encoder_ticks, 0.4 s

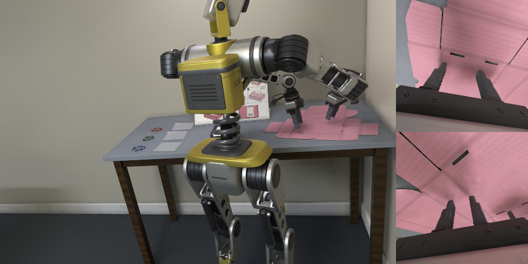R joints 49 31 -44 56 68 -74 -58, 571 -244 33, 14 34 -93, -92 40 0, 30. L joints 74 -11 -107 50 92 -61 -27, 467 -120 32, 0 -18 -98, 100 3 0, 60. Torso joints 469. Base. Camera -883 -475 571, 77 53 -35, 50 -85 -17
2603,2395,1544,2683,2827,1206,1393,30,2894,1927,832,2612,3094,1359,1739,60,469,0,0,2048

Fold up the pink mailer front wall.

2575,2390,1545,2664,2829,1235,1357,30,2865,1911,807,2600,3076,1386,1772,60,469,0,0,2048
